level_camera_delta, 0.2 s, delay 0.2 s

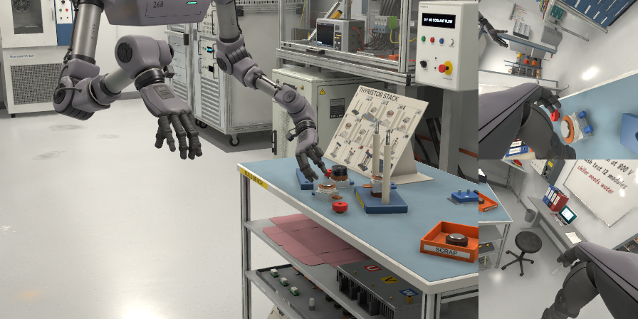R -139 344 1436, 0 100 0, 71 0 -71, 96, tips 15 -12 123, 26 105 124, 5 106 125, -16 106 122, -40 102 103. L 234 581 2060, 52 81 -27, 48 -1 88, 72, tips 15 -3 124, 24 -90 125, 5 -91 126, -11 -40 66, -27 -38 59. Base. Camera 657, 0 25 97, 100 1 0

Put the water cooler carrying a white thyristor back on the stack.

R500500500500500500500 L489505509494530494501t500500500i500500500m500500500r500501500l500500500 B500500500
